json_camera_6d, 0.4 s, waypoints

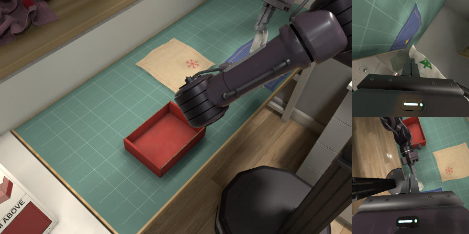R 263 -284 1062, -37 82 43, -60 -57 57, 3. L 239 -156 1198, 62 -33 72, -13 -94 -32, 2. Base. Camera 979, 3 -61 -79
{"right": {"position": [0.263, -0.284, 1.062], "rotation": [-0.712, 0.050, -0.700, -0.597, -0.568, 0.567], "gripper": 0.003}, "left": {"position": [0.239, -0.156, 1.198], "rotation": [-0.776, -0.099, 0.623, -0.133, -0.940, -0.315], "gripper": 0.002}, "base": [0.000, 0.000, 0.000]}

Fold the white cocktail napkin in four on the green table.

{"right": {"position": [0.271, -0.280, 1.074], "rotation": [-0.649, 0.025, -0.760, -0.642, -0.554, 0.530], "gripper": 0.000}, "left": {"position": [0.219, -0.145, 1.163], "rotation": [-0.740, 0.117, 0.662, -0.287, -0.946, -0.154], "gripper": 0.000}, "base": [0.000, 0.001, 0.000]}
